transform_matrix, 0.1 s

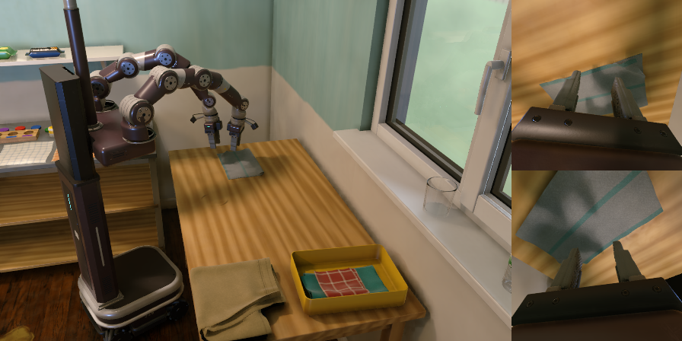R 556 -137 109, -7 10 -99, -79 -62 -1, 50. L 495 -56 107, 7 -9 -99, 78 62 0, 50. Base. Camera -586 -1748 1074, 54 69 -49, 79 -61 1
right matrix: 0.616 -0.785 -0.066 0.556 -0.779 -0.619 0.100 -0.137 -0.119 -0.010 -0.993 0.109; gripper: 0.050
left matrix: -0.616 0.785 0.069 0.495 0.780 0.620 -0.088 -0.056 -0.111 0.000 -0.994 0.107; gripper: 0.050
base: 0.000 0.000 0.000

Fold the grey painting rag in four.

right matrix: 0.616 -0.785 -0.066 0.556 -0.779 -0.619 0.097 -0.135 -0.117 -0.009 -0.993 0.109
left matrix: -0.616 0.785 0.069 0.495 0.779 0.620 -0.090 -0.054 -0.113 -0.002 -0.994 0.107
base: 0.000 -0.017 0.027
